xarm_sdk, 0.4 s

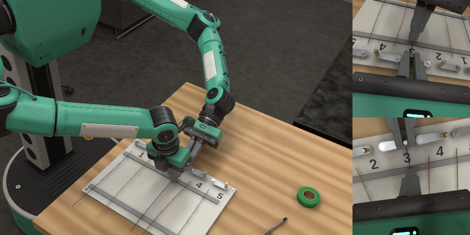R 684 -111 33, 9 17 -98, 99 9 11, 0. L 679 -45 37, 8 -86 -50, -100 -9 0, 8. Camera 1111 -704 883, -44 61 -66, 79 61 4
right.set_servo_cartesian([683.8, -110.7, 32.6, 173.8, -9.0, 95.9])
right.set_gripper_position(0)
left.set_servo_cartesian([679.1, -45.1, 36.5, 179.8, -60.0, -84.7])
left.set_gripper_position(60)

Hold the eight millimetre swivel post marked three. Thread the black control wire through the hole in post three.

right.set_servo_cartesian([683.3, -102.7, 33.0, 173.8, -9.1, 96.0])
left.set_servo_cartesian([679.2, -45.2, 37.3, 179.9, -60.1, -84.8])
left.set_gripper_position(0)
